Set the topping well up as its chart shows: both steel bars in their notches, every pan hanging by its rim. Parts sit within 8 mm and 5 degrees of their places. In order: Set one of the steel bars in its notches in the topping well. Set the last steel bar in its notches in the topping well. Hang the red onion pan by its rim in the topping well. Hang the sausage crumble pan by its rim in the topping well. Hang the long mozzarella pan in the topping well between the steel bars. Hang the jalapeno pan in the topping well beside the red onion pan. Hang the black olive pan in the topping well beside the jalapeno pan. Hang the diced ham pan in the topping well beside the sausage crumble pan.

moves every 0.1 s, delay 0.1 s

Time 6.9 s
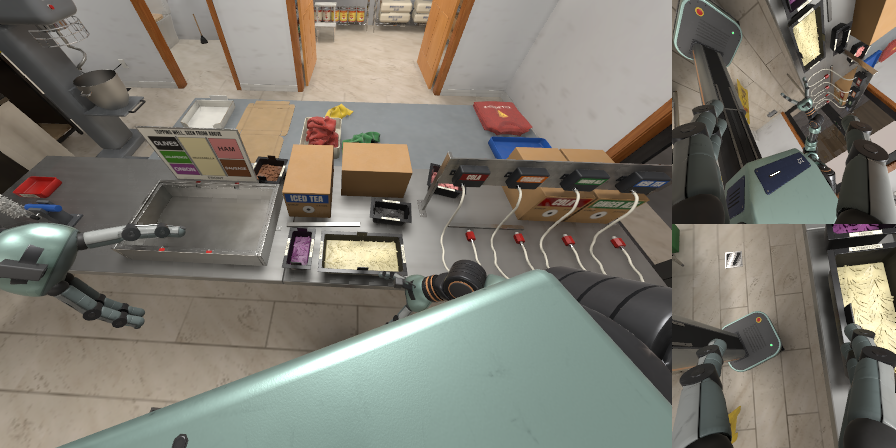C556 R533665293446584506511500599126t500425646i512574647m488574647e623589243 L429583284574566514531448580126t500575645i512426647m488426647e363531201

L509485530485472467500
L502486533483471465500
L494488534480470464500
L486491534475470461500e497532497
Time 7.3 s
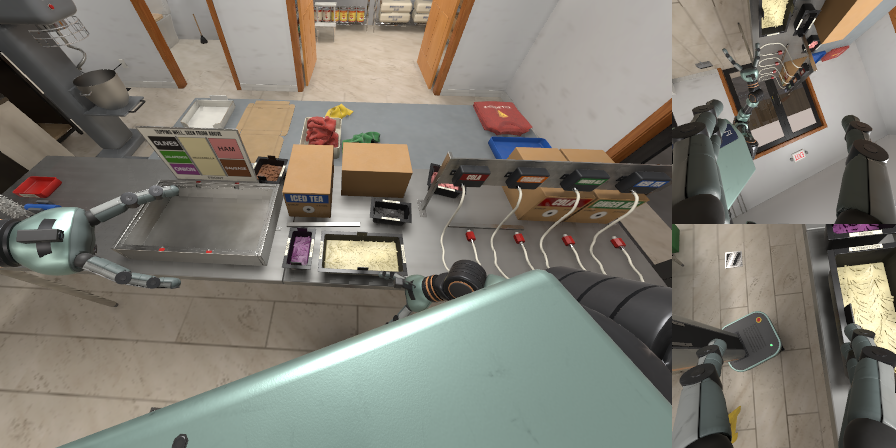C556 R533665293446584506511500599126t500425646i512574647m488574647e623589243 L430577299588530537471471591126t500575645i512426647m488426647e361544201

L480496533472470458500e499533496
L474504530468471454500e501538493
L471511525464473448500
L471517518464478446500
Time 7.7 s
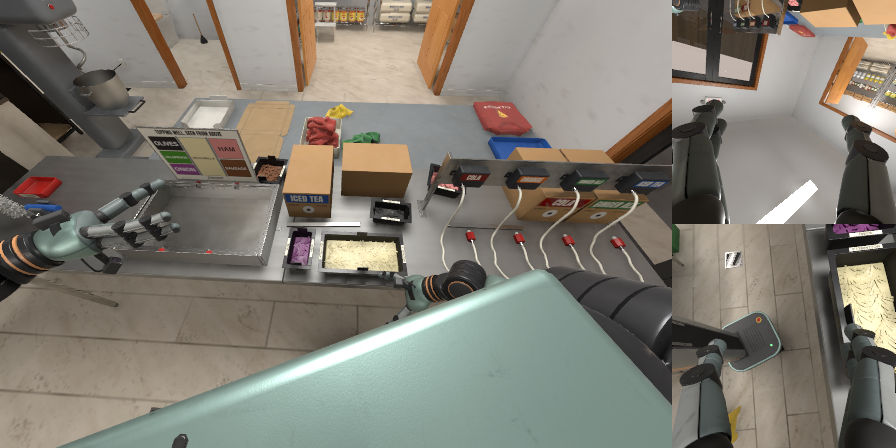C556 R533665293446584506511500599126t500425646i512574647m488574647e623589242 L419578312574498567441545567126t500575645i512426647m488426647e362559198

L475520512465482444500
L480522506468487444500
L485523501471490445500
L487525499472492444500
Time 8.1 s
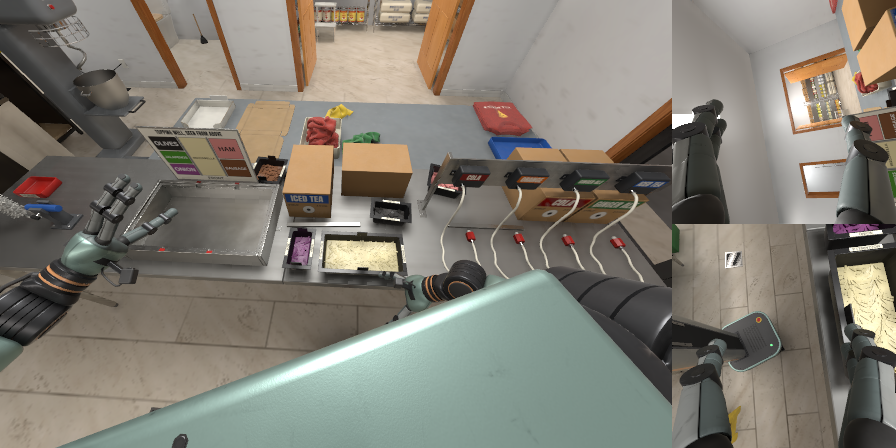C556 R533665293446584506511500599126t500425646i512574647m488574647e623589242 L408589317546483587506599516126t500575645i512426647m488426647e368578190

L489527497474493444500
L489533496474492441500
L490542496472491440500
L493549497471491448500
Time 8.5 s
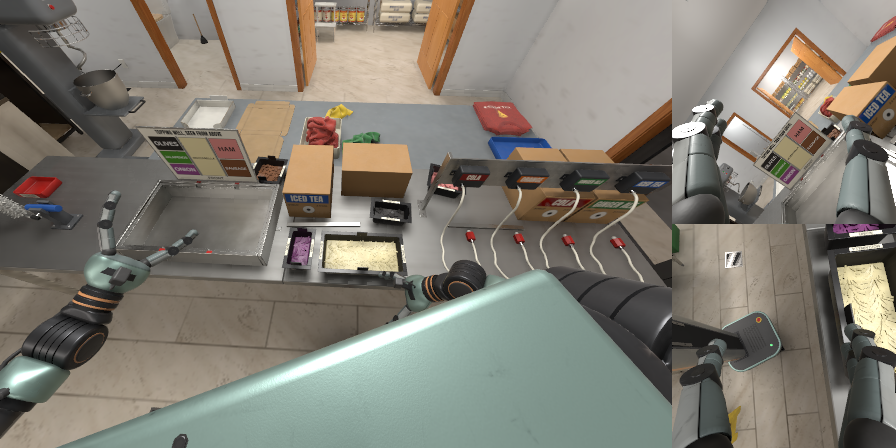C556 R533665293446584506511500599126t500425646i512574647m488574647e623589242 L403602316524488596573567490126t500575645i512426647m488426647e379591182

L496553498470493460500
L500548499473496477500
L502545499475499489500
L503539497477503497500
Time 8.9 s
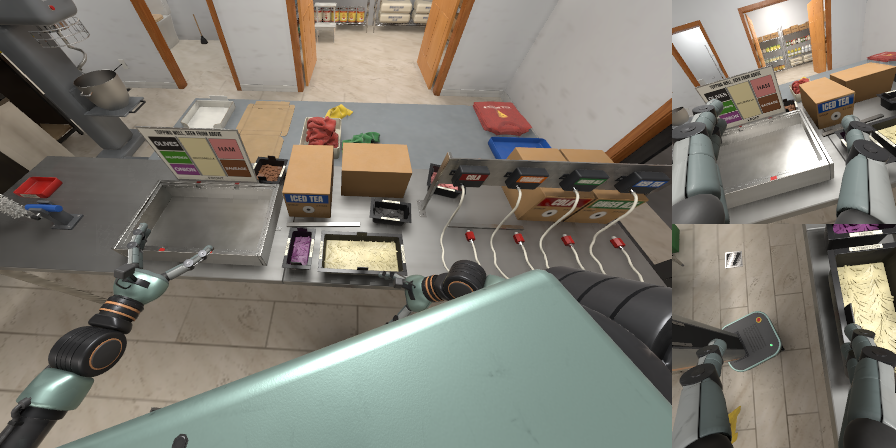C556 R533665293446584506511500599126t500425646i512574647m488574647e623589243 L402626315518524595594523477126t500575645i512426647m488426647e385599180

L503535494478505501500
L501530492480506504500
L501527489481507505500
L501523488483508505500
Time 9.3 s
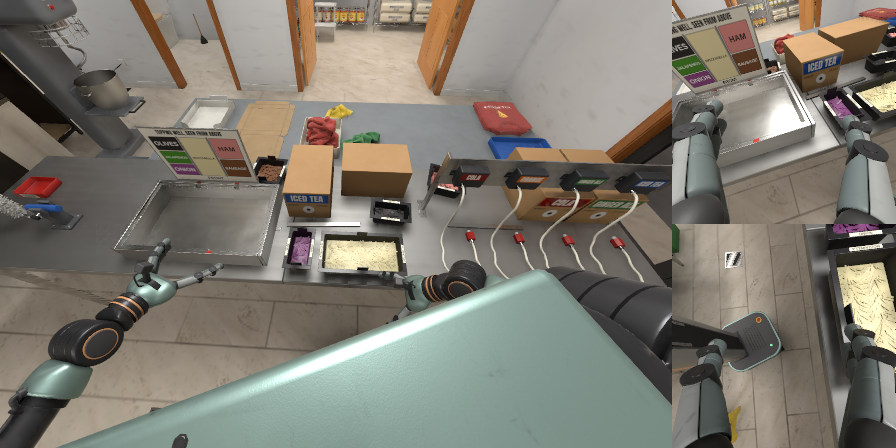C556 R533665293446584506511500599126t500425646i512574647m488574647e623589242 L403639311524551583590519462126t500575645i512426647m488426647e384600183

L501521486483508505500
L502518485484509505500
L502515484485509505500
L501512483486509504500
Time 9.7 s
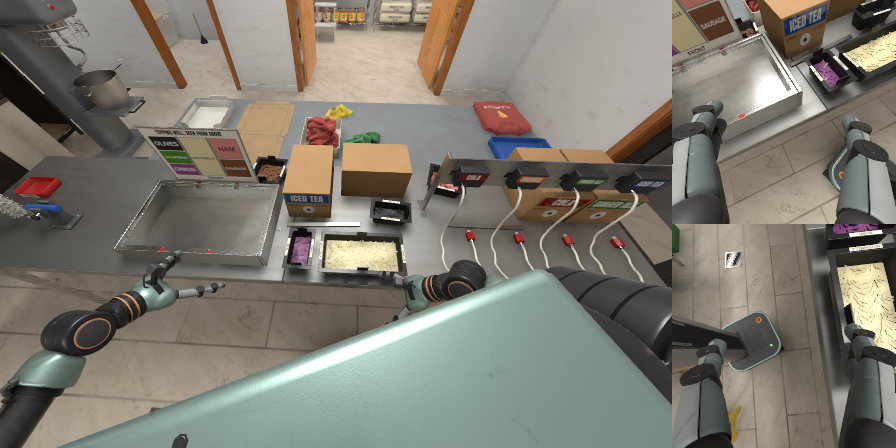C556 R533665293446584506511500599126t500425646i512574647m488574647e623589242 L404647305529568568584516448126t500575645i512426647m488426647e383601186

L500510483488508503500
L500508484489508502500
L501507485489507502500
L501505485490507502500
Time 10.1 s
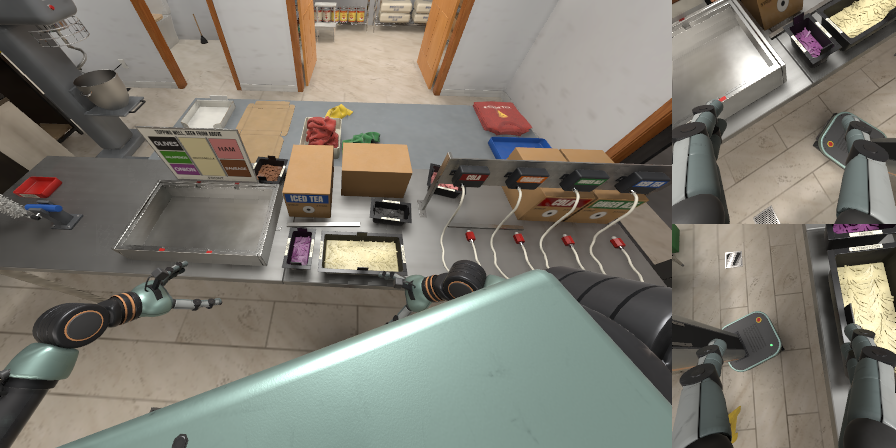C556 R533665293446584506511500599126t500425646i512574647m488574647e623589242 L404652297534580549576508436126t500575645i512426647m488426647e382600188

L500504486492506502500
L500503488493506501500
L500501489494505501500
L500500491495504501500
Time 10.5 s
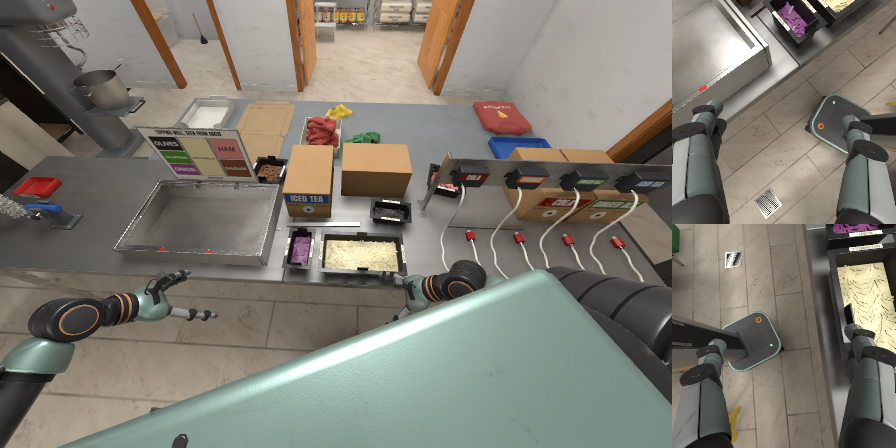C556 R533665293446584506511500599126t500425646i512574647m488574647e623589242 L404653292535585539571503429126t500575645i512426647m488426647e381600190

L500500493496503500500
L501500495497502500500
L501500496
hold
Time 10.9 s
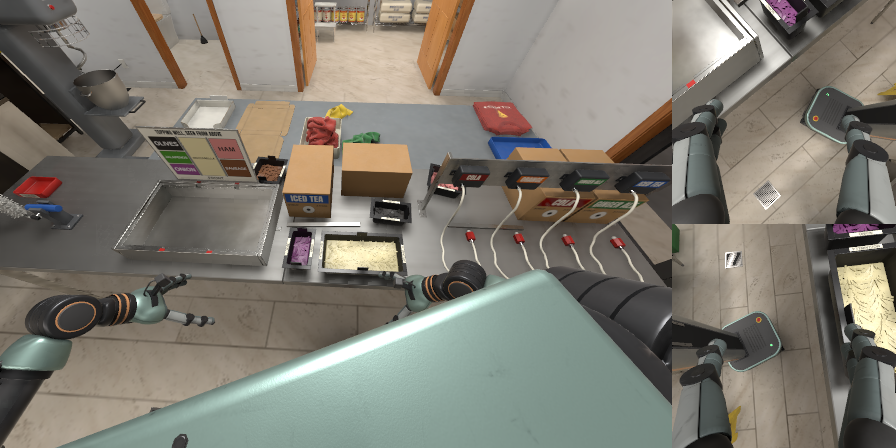C556 R533665293446584506511500599126t500425646i512574647m488574647e623589242 L404653290536587535569500428126t500575645i512426647m488426647e381600190

L500500499500501500500
hold
L500499499
L500499499t500498500i500502500m500502500
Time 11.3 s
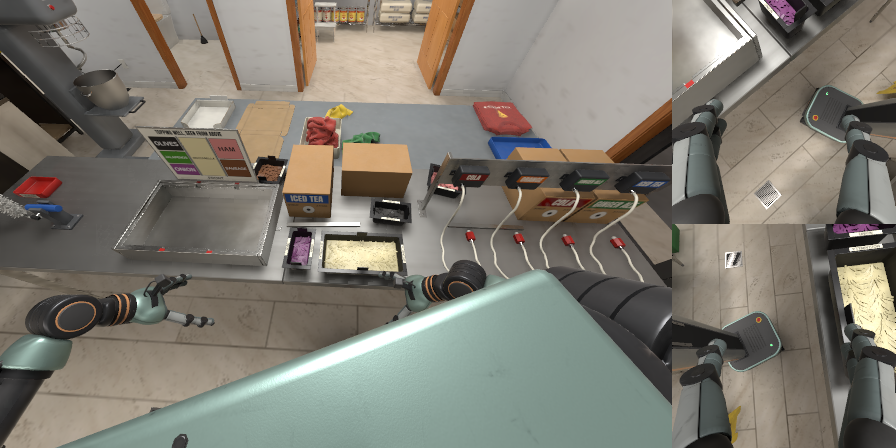C556 R533665293446584506511500599126t500425646i512574647m488574647e623589242 L404653290537587534568500427126t500575645i512426647m488426647e381600190

L496499504500502500500t500490500i500510500m500510500
L489499511500506500500t500488500i500512500m500512500
L480499520500511500500t500489500i500511500m500511500
L472499528500515501500t500492500i500511500m500511500
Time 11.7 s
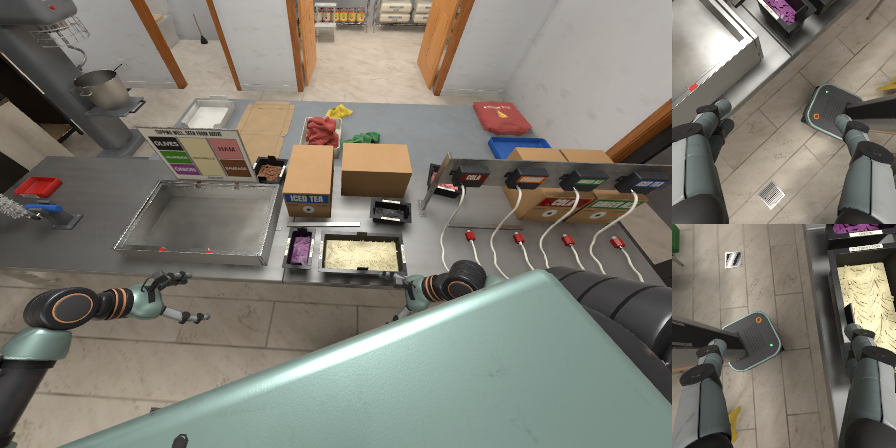C556 R533665293446584506511500599126t500425646i512574647m488574647e623589243 L399653294539587531562500421109t500564646i512438647m488438647e383606198

L468499532500518501500t500494500i500511500m500511500
L469499532500518500500t500494500i500511500m500511500
L475498526500515500500t500494500i500511500m500511500
L483498517500511501500t500493500i500511500m500511500
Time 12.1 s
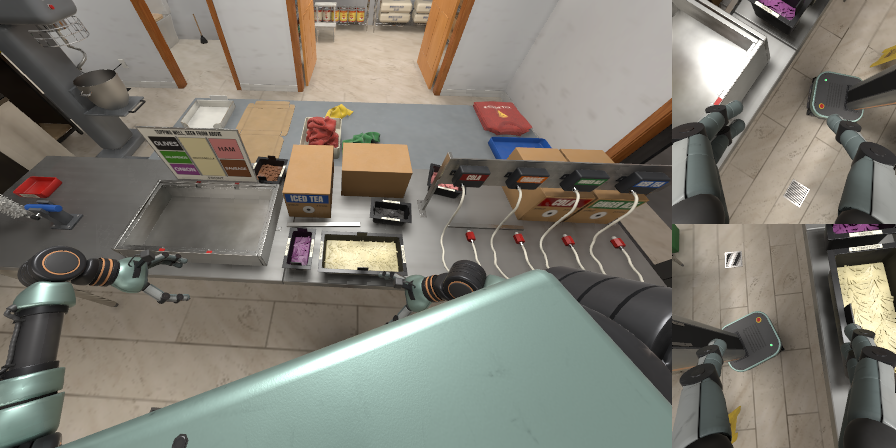C556 R533665293446584506511500599126t500425646i512574647m488574647e623589242 L386653307547586519539500408086t500555646i512452647m488452647e388614220

L490498509500506501500t500493500i500511500m500511500
L497499502500502501500t500492500i500511500m500511500
Lt500491500i500512500m500512500
Lt500491500i500512500m500512500
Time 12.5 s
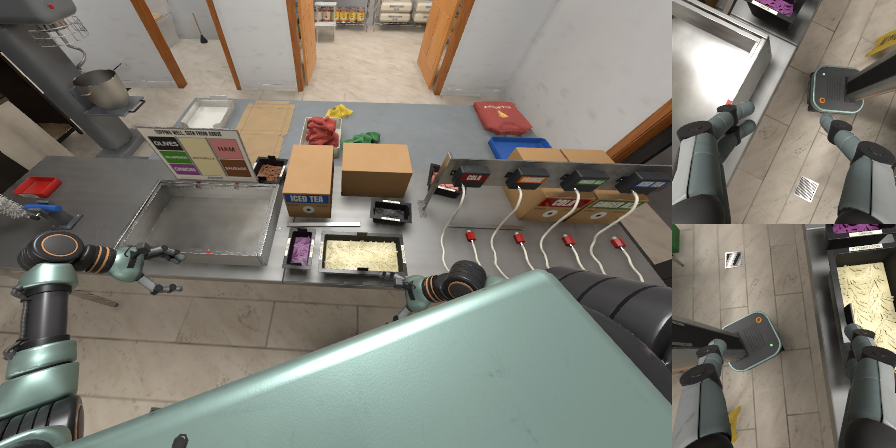C556 R533665293446584506511500599126t500425646i512574647m488574647e623589242 L385653309547587517535500406067t500547646i512463647m488463647e388614227

L500499499t500491500i500505500m500505500
Lt500491500i500506500m500506500
Lt500489500
L500498499t500498499i500502499m500502499
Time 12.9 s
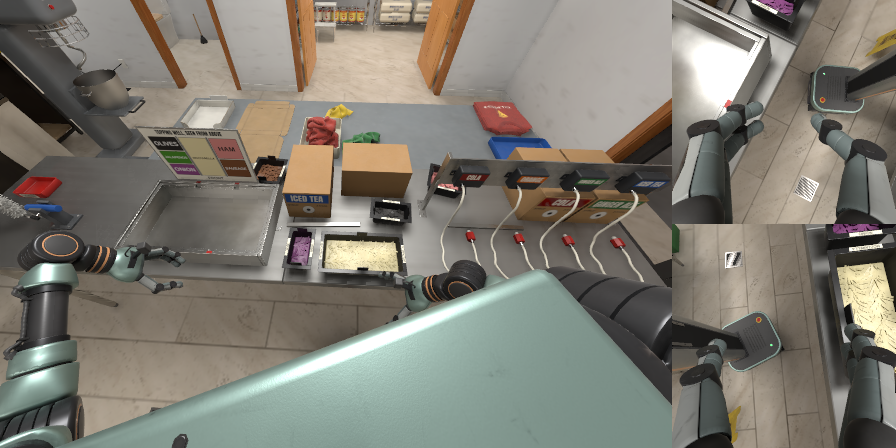C556 R533665293446584506511500599126t500425646i512574647m488574647e623589242 L385653309547587517535500406046t500534646i512472647m488472647e388614227

Lt500492498i500508498m500508498
Lt500495500i500501500m500501500
Lt500492499i500505499m500505499
Lt500500501i500498501m500498501
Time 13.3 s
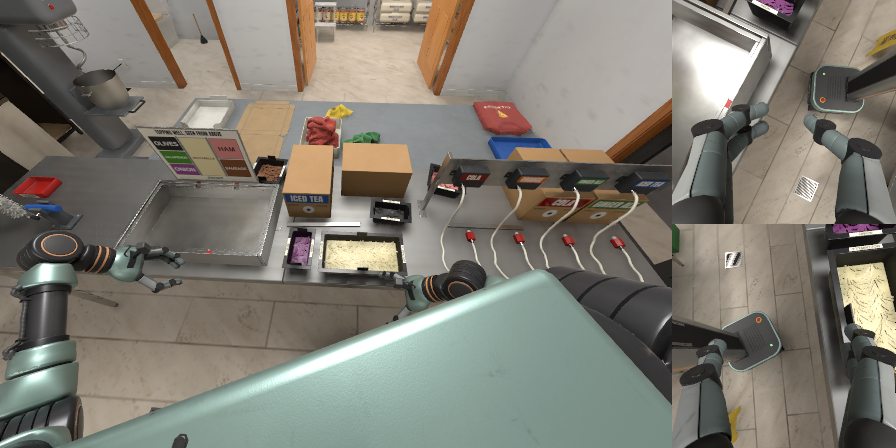C556 R533665293446584506511500599126t500425646i512574647m488574647e623589242 L384653309547587517535500406036t500528645i512475646m488475646e388613227

Lt500499500 B501499499
B503493495
L501499499 B508483487
R502500500 Lm500499500 B514471478
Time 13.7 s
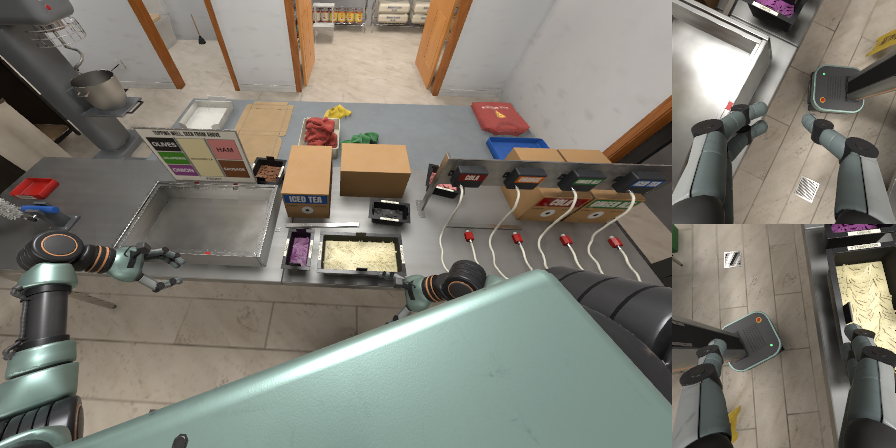C556 R534665293446584506511500599126t500425646i512574647m488574647e625589244 L385653310547586518535500406038t500529645i512474647m488474647e390614228

B519460471
B521452465
B524446460
B525442457
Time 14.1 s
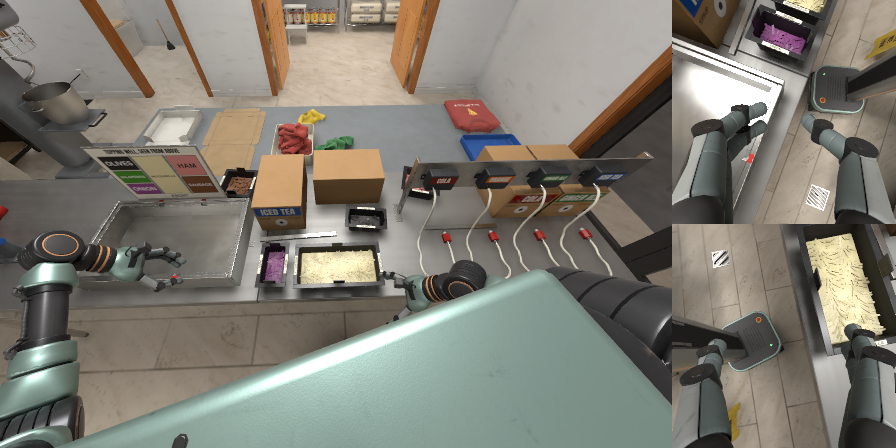C556 R533665292446584506511500599126t500425646i512574647m488574647e623589242 L385653309547587517535500406038t500528645i512474647m488473647e389614226

B527439455
B526439454
B525443457
B524446460
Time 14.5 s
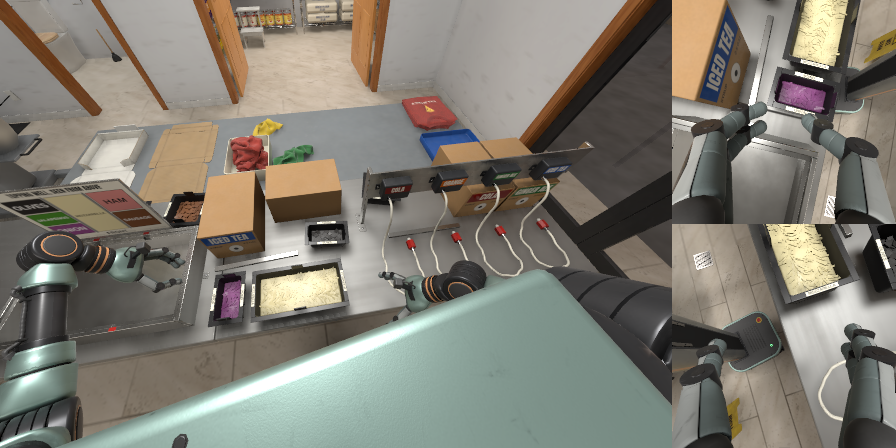C556 R533665292446584506511500599126t500425646i512574647m488574647e623589241 L385653309547587517535500406038t500528645i512474647m488473647e388613226

B521453465
B517462471
B513472478
B508483487
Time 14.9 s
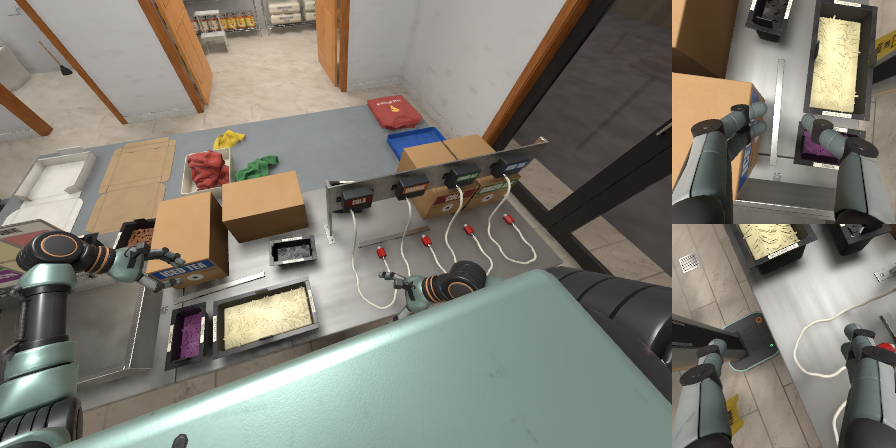C557 R532665292446584506511500599126t500425646i512574647m488574647e621589240 L384652308546587517535500406038t500528645i512474647m488473647e386613225

hold
hold
hold
hold
